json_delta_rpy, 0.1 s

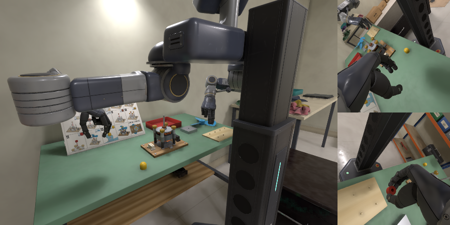R 236 -203 102, 1 -1 -100, -59 81 -1, 16, tips 15 29 124, 23 60 126, 6 60 126, -9 41 58, -21 41 53. L 320 385 153, 1 0 -100, 35 94 0, 40, tips 15 -19 124, 24 -74 125, 7 -74 125, -10 -40 66, -22 -39 59. Base. Camera -312 503 388, 78 -58 -26, -60 -80 -2

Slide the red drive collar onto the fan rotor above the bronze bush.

{"right": {"position": {"x": 6.2, "y": 21.5, "z": 10.0}, "grip": 0.01}, "left": {"position": {"x": 0.4, "y": 0.0, "z": -0.1}}}
